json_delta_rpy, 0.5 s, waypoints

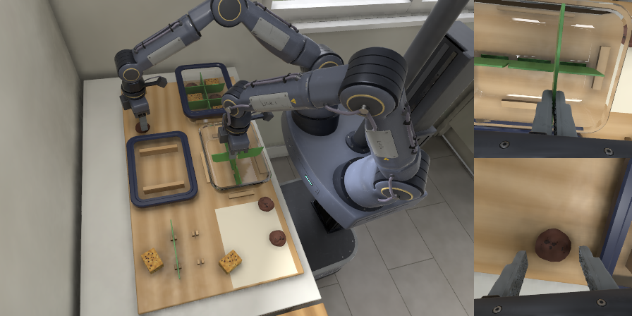R 616 -323 53, 0 0 -100, -13 99 0, 61. L 392 -63 120, 0 0 -100, 10 99 0, 2. Base. Camera 639 430 877, -27 -51 -81, -93 35 10

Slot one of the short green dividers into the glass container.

{"right": {"position": {"x": -0.1, "y": 0.2, "z": 0.2}}, "left": {"position": {"x": 0.3, "y": 1.5, "z": -26.3}, "rotation": {"roll": 0.0, "pitch": 0.0, "yaw": 0.1}, "grip": 0.00}}
